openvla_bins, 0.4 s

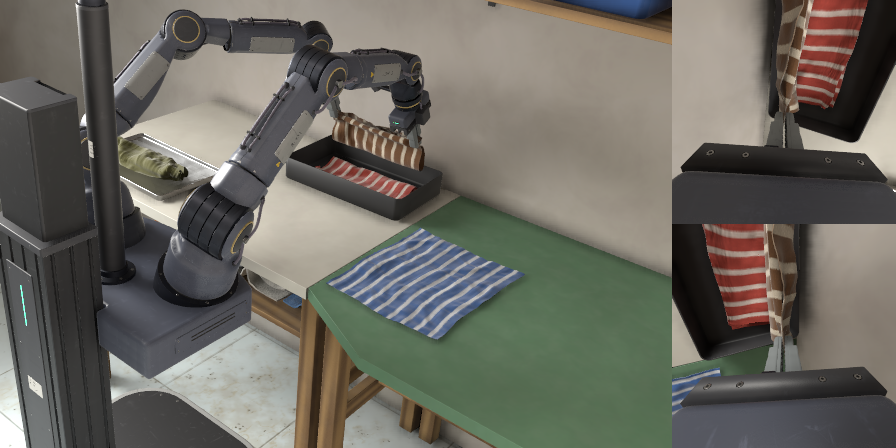R 190 -199 1954, 20 65 73, 55 -69 47, 3. L -3 -286 2067, 20 65 73, -55 69 -47, 3. Base. Camera 919, 7 -87 -49

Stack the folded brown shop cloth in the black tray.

141 140 154 132 129 126 0 142 137 154 132 130 124 0 128 128 128
